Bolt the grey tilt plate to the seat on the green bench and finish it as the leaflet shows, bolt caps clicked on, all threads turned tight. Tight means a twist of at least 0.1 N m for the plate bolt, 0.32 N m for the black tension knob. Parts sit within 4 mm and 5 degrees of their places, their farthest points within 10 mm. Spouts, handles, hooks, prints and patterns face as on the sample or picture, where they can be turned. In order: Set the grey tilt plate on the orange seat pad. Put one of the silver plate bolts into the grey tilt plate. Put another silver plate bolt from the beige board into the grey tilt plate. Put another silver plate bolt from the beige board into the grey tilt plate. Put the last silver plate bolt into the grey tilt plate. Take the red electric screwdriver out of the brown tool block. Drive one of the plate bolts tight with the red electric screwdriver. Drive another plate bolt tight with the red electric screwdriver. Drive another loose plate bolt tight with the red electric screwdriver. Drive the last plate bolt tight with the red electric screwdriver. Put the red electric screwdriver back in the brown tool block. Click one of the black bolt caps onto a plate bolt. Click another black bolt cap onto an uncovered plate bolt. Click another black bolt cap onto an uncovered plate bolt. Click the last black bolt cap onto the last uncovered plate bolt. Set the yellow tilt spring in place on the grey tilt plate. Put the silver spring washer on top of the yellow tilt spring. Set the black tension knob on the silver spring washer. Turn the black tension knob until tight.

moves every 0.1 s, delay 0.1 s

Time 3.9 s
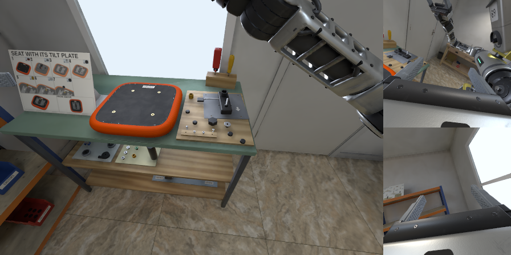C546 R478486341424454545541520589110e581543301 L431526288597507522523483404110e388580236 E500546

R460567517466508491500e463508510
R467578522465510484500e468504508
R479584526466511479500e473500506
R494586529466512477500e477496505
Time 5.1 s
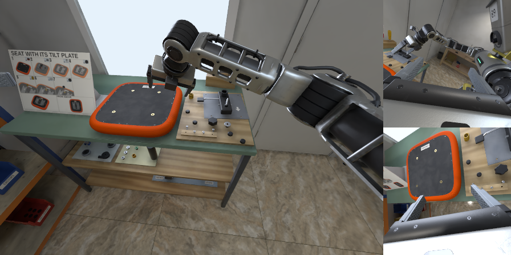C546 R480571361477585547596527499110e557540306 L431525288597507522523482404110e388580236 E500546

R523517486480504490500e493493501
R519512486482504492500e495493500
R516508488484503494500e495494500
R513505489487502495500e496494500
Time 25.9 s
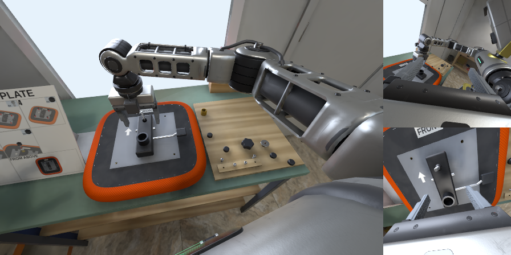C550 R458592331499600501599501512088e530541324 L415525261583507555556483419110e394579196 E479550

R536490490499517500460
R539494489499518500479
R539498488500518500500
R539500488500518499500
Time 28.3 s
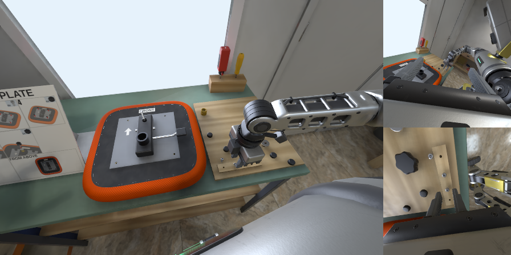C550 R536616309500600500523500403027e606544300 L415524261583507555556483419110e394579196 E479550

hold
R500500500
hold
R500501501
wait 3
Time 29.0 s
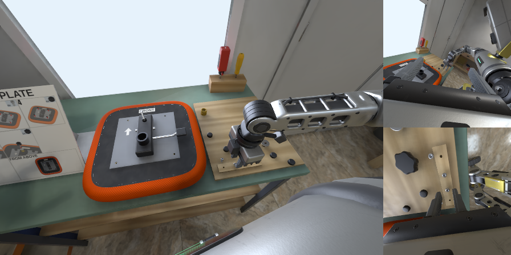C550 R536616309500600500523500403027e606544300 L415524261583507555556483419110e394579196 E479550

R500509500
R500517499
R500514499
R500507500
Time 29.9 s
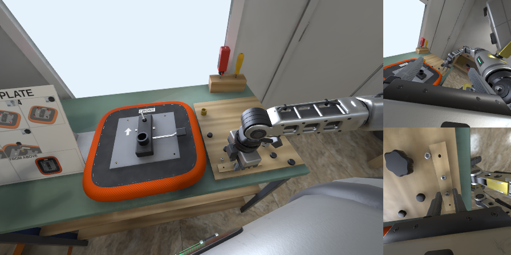C550 R536622309500600500523500403027e605546300 L415524261583507555556483419110e394579196 E479550

hold
hold
R500496500
R500488500
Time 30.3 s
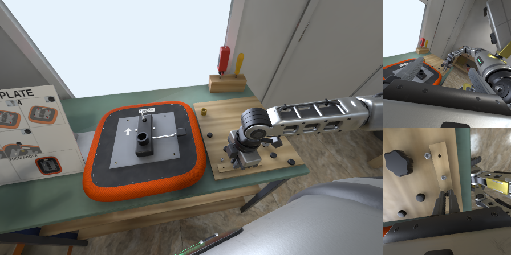C550 R536621309500600500523500403009e605546300 L415524261583507555556483419110e394579196 E479550

R498480500500502500500
R493475500500505500500
R483472502500509500500
R471472503500511500500e478503523
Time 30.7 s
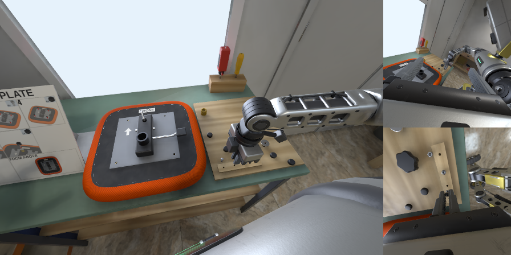C550 R533611309500600500516500401009e604544302 L415524261583507555556483419110e394579197 E479550

R462475504500512500500
R457480505500513500500
R455485504499513500500
R454489505500513500500
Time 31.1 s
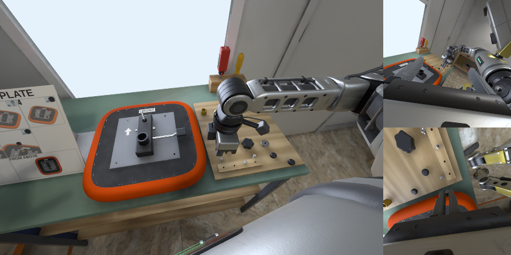C550 R517602311500600500499500400009e592547312 L415524261583507556556483419110e394579196 E479550

R453492505500514500500
R452495505500514500500
R454499505500513501500
R458504504500513501500
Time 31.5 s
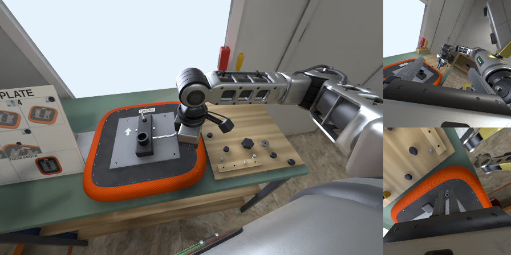C550 R497599313501600500478500402009e570551321 L415524261583507556556483419110e394579196 E479550

R466508503500512501500
R478512502501509500500
R489512501501506500500
R496507501500503501500
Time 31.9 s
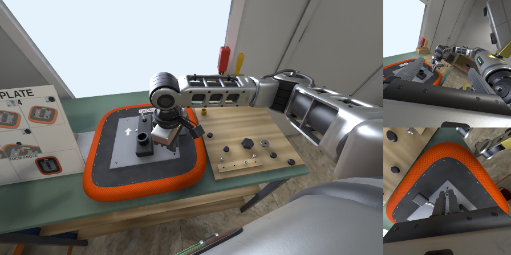C550 R484604314501600500462501407009e554556323 L415524261583507556556483419110e394579196 E479550

R499503501
hold
hold
hold
R501505500e500499500
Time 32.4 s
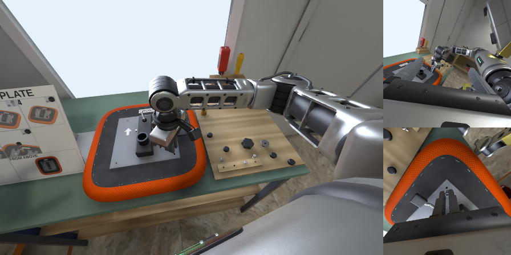C550 R483604314500600500462500408009e555556322 L415524261583507555556483419110e394579196 E479550

R501511500e500501499
R501511500
R500510500
R500509500
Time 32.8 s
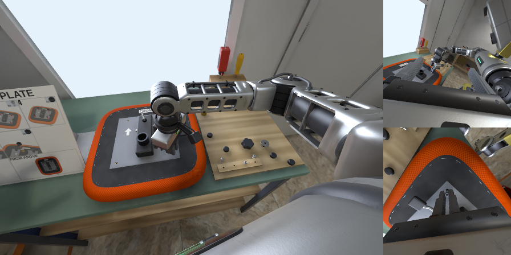C550 R484608314500600500462500408009e555557322 L415524261583507555556483419110e394579196 E479550

R500508500
hold
hold
hold
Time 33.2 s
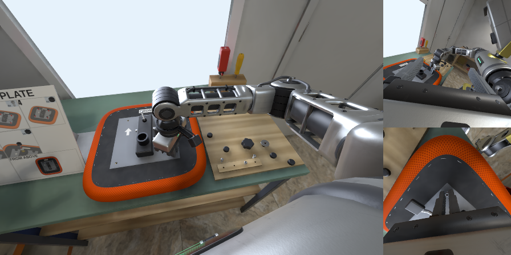C550 R484611314500600500462500408009e555558322 L415524261583507555556483419110e394579196 E479550

R500502500
R500504500500500500517
hold
hold
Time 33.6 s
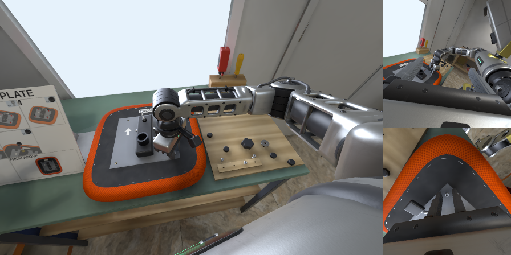C550 R484612314500600500462500408026e555559321 L415524261583507555556483419110e394579196 E479550

hold
R500499500
R500492500
R501485500
R510481499500504500500
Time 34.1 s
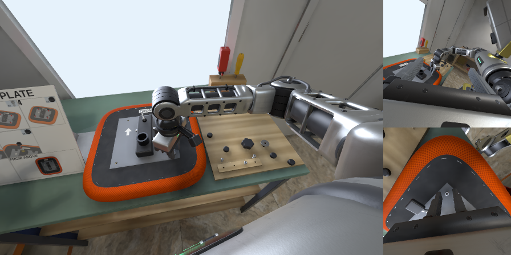C550 R484609314500600500462500408026e556557322 L415524261583507555556483419110e394579196 E479550

R522480499500509500500
R537483498500513500500
R548489497500515500500
R554496497499516499500
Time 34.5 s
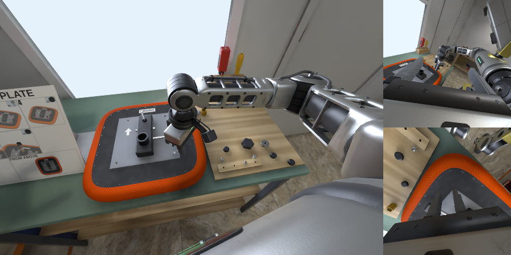C550 R496602313499600500449500414026e565555322 L415524261583507555556483419110e394579196 E479550

R554500497499516499500
R554503497500516500500
R554506496500516500500
R553509497500516500500
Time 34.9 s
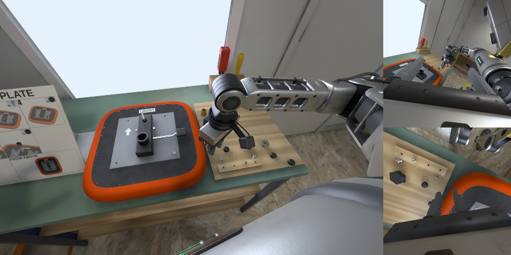C550 R520602312499600500429500429026e589551313 L415524261583507555556482419110e394579196 E479550

R551513497500516499500
R547518498500516499500
R539521498500516500500
R526521499500514500500
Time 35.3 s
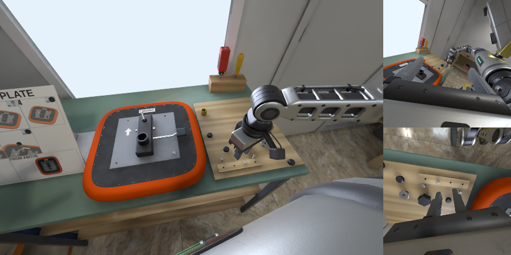C550 R541609311500600500414500449026e609542297 L415524261583507555556483419110e394579196 E479550

R514520499500510500500
R506514500500506500500
R502506500
R500502500
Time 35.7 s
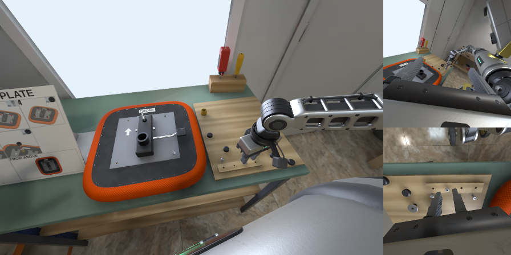C550 R547616311500600500408500461026e613539292 L415524261583507555556483419110e394579196 E479550

hold
hold
hold
R499508500
R499516500
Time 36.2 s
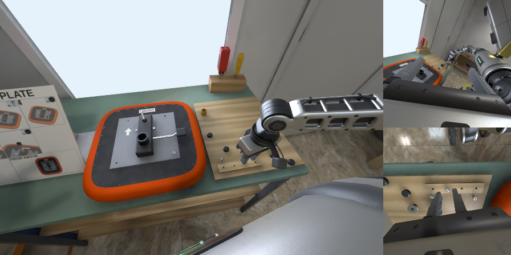C550 R546616311500600500408500461026e613539292 L415524261583507555556483419110e394579196 E479550

R500514500
R500507500
R500503500
hold
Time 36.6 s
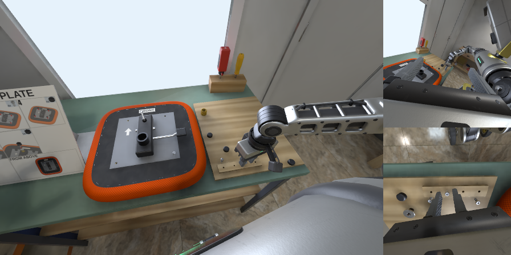C550 R546621311500600500408500461026e612541293 L415524261583507555556483419110e394579196 E479550

hold
hold
R500499500500500500474
hold
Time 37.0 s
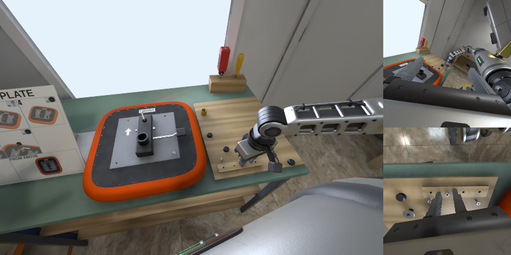C550 R546622311500600500408500461023e612542293 L415524261583507555556483419110e394579196 E479550

hold
hold
R500496500
R500489500
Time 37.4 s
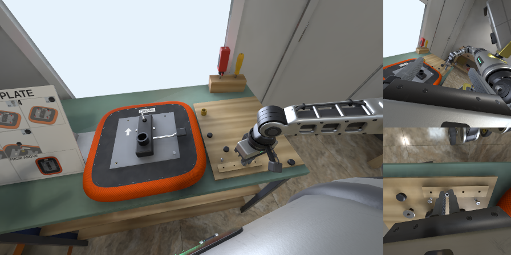C550 R546621311500600500408500461009e612541293 L415524261583507555556483419110e394579196 E479550

R497480500500499500500
R493473500500498500500
R484470499499497499500
R471469498499496500500e483508522
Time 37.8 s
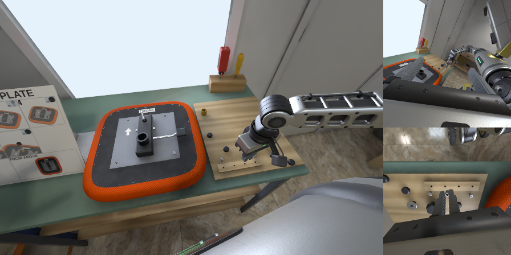C550 R543610311500600500409500458009e611540294 L415524261583507555556483419110e394579196 E479550

R460471498500496500500
R455475498500495500500
R453481498500495500500
R451485498500496500500
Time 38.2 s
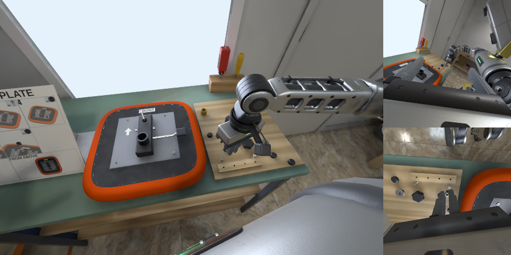C550 R524599310500600500412500452009e596547309 L415524261583507555556483419110e394579196 E479550

R450487498500496500500
R450489498500495500500
R449491498500495500500e445503523
R448493497500496501500e446495519
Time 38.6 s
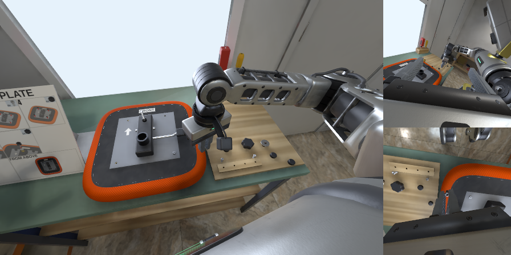C550 R505594309501600500415501447009e578552318 L415524261583507556556483419110e394579196 E479550

R449495497500496501500e448490515
R449496498500495501500e448494509
R449497498500495501500e448496504
R449499498500495500500
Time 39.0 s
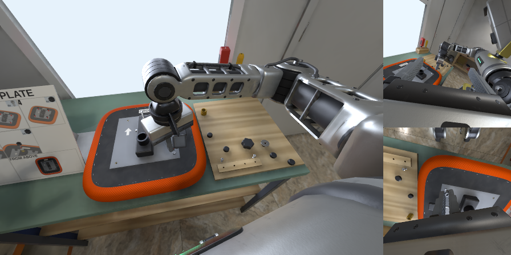C550 R482592307500600500419500441009e554549325 L415524261583507556556482419110e394579196 E479550

R449501498500496500500
R448502498500496501500
R449505498500495501500
R450508498501495501500
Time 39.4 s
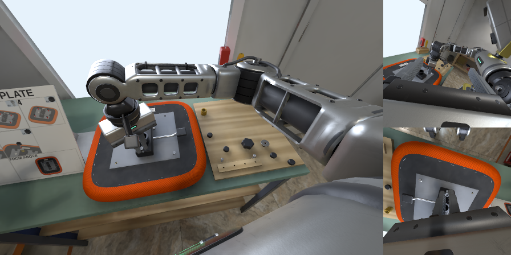C550 R459593306501600499423500436009e531548323 L415524261583507556556483419110e394579196 E479550

R452512498501496501500
R457517499500496501500
R468520499500495501500
R481520500500496501500
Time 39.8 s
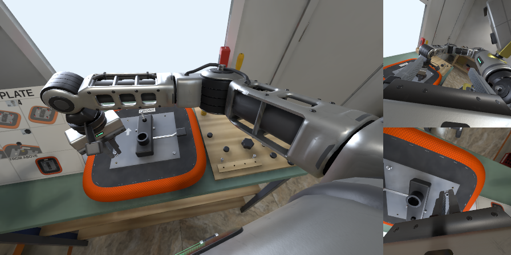C550 R440598305501600500428500431009e513548315 L415524261583507556556483419110e394579196 E479550

R491516501500498501500
R497510501
hold
hold
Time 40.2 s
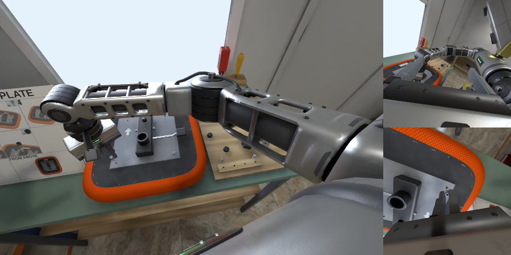C550 R436604305500600500430500429009e508550311 L415524261583507555556483419110e394579196 E479550

R501501500
hold
R500500500
R500503500
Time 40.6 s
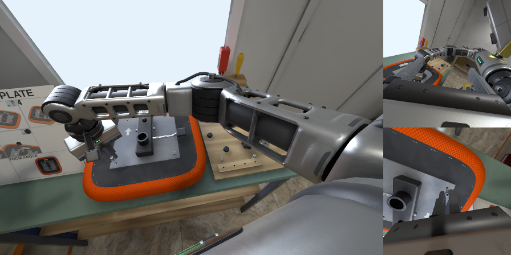C550 R436604305500600500430500429009e508550311 L415524261583507555556483419110e394579196 E479550

R500508500
R501511500
R501510500
R500509500
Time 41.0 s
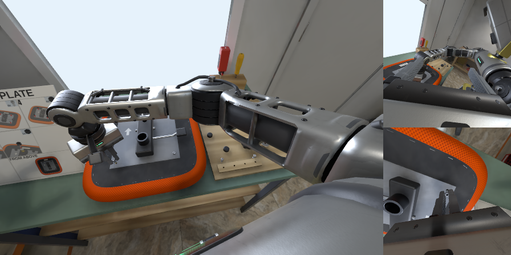C550 R437608305500600500430500429009e508552311 L415524261583507555556483419110e394579196 E479550

R500508500
R500507500
hold
hold
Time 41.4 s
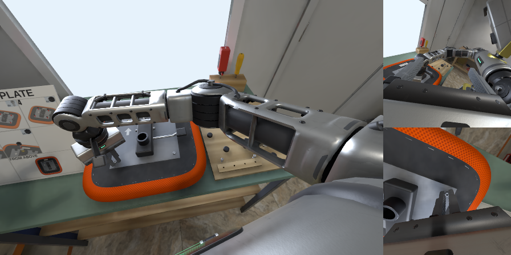C550 R436611305500600500430500429009e508553310 L415524261583507555556483419110e394579196 E479550

hold
hold
R500501500
R500503500500500500517
R500503500
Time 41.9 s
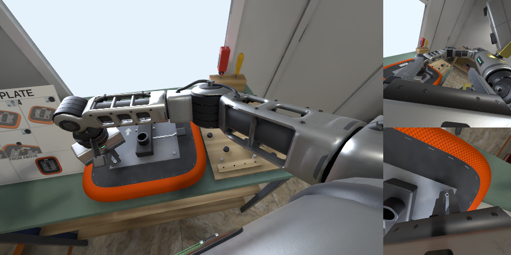C550 R436611305500600500430500429010e508554310 L415524261583507555556483419110e394579196 E479550

hold
hold
R500499500
R500493500e500493503
R501484500
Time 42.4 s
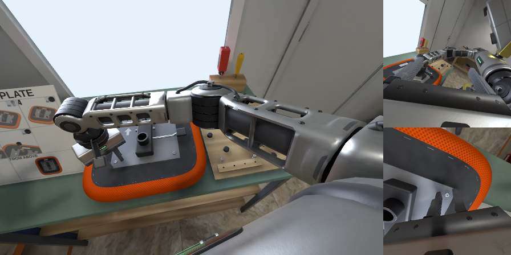C550 R436611305500600500430500429026e508554310 L415524261583507555556483419110e394579196 E479550

R507478501500501500500
R516475502500503500500
R529476503500505500500
R540479504500506500500
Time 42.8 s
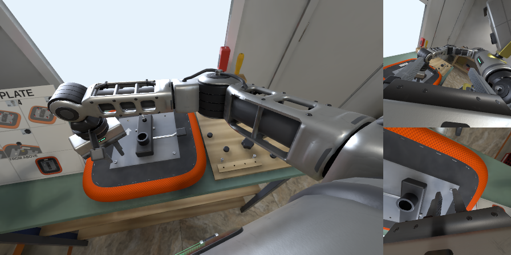C550 R441602305500600500428500431026e512550314 L415524261583507555556483419110e394579196 E479550

R547484505500506500500
R550488505500505499500
R551492504499506499500e546498513
R550495504499506499500
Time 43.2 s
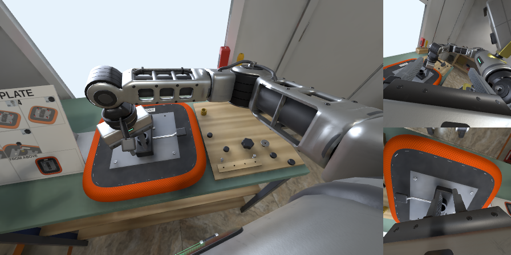C550 R462595308500600501422500437026e529550322 L415524261583507555556483419110e394579196 E479550

R551497505500506499500
R551498505500506500500
R551499505499506500500
R550501504499506499500
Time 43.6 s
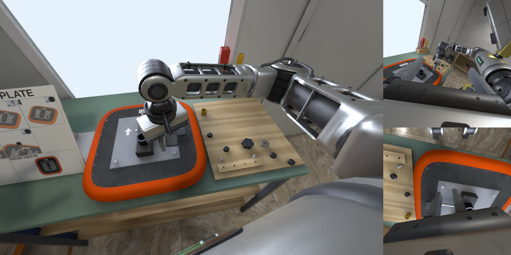C550 R484593310499600500417500445026e551549325 L415524261583507555556483419110e394579196 E479550

R550502504500506499500
R550503505500506499500
R550504505500506500500
R550506505500505500500
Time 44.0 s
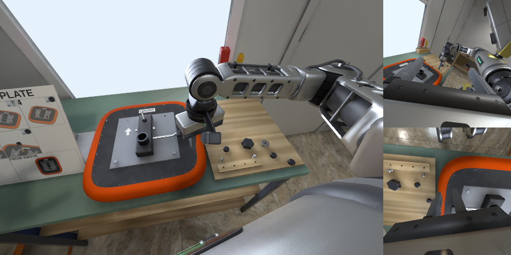C550 R506594312500600500412500453026e574548321 L415524261583507555556483419110e394579196 E479550

R550507505500505499500
R550508505500506499500
R549510505500506500500
R549513505500506500500
